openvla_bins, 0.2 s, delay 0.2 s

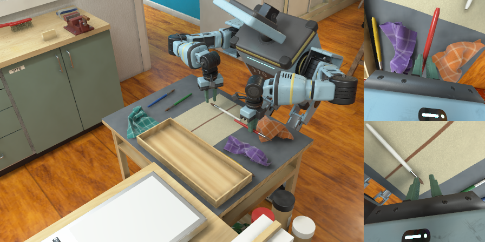R 138 -105 1705, 6 78 62, -96 22 -18, 25. L 295 31 1496, 6 78 62, 75 -45 49, 11. Base. Camera 1890, -6 -79 -62

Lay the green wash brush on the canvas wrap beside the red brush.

112 124 133 130 148 145 71 118 116 142 128 129 129 19 128 128 128
